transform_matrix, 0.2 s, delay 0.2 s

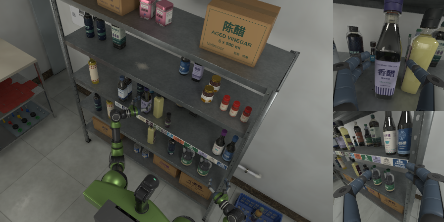R 504 -240 977, 85 52 -9, 52 -86 0, 75, tips 0 -47 146, 12 45 147, -12 45 146. L 691 468 1084, 100 -2 0, -2 -100 0, 81, tips 0 50 145, 12 -48 146, -12 -48 147. Base. Camera -372 -288 2442, 59 31 -74, 54 -84 8
right matrix: 0.075 0.518 0.852 0.504 0.045 -0.855 0.517 -0.240 0.996 -0.001 -0.088 0.977; gripper: 0.075; thumb: 0.000 -0.047 0.146; index: 0.012 0.045 0.147; middle: -0.012 0.045 0.146
left matrix: -0.005 -0.023 1.000 0.691 0.002 -1.000 -0.023 0.468 1.000 0.002 0.005 1.084; gripper: 0.081; thumb: 0.000 0.050 0.145; index: 0.012 -0.048 0.146; middle: -0.012 -0.048 0.147
base: 0.000 0.000 0.000

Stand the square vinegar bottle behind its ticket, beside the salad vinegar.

right matrix: 0.075 0.519 0.852 0.504 0.044 -0.855 0.517 -0.240 0.996 -0.002 -0.087 0.977; index: 0.012 0.046 0.147; middle: -0.012 0.046 0.146
left matrix: 0.003 -0.023 1.000 0.715 0.002 -1.000 -0.023 0.467 1.000 0.002 -0.003 1.084; gripper: 0.080; index: 0.012 -0.049 0.146; middle: -0.012 -0.049 0.147
